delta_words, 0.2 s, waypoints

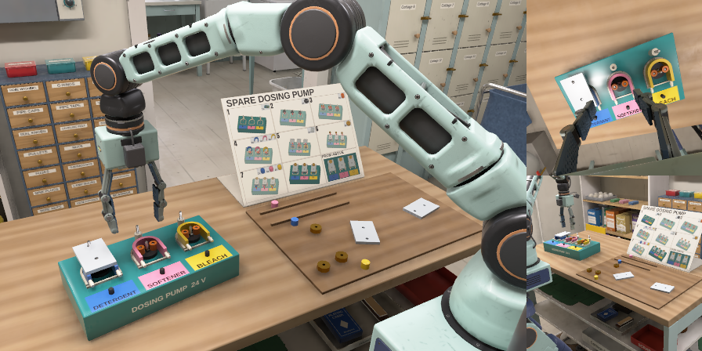R -232 469 711, -1 100 0, 86 1 51, 76. Base. Camera 635, 1 46 89, 100 -3 0

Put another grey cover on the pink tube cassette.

R right 65 down 6 away 24 cw 4 tipright 1
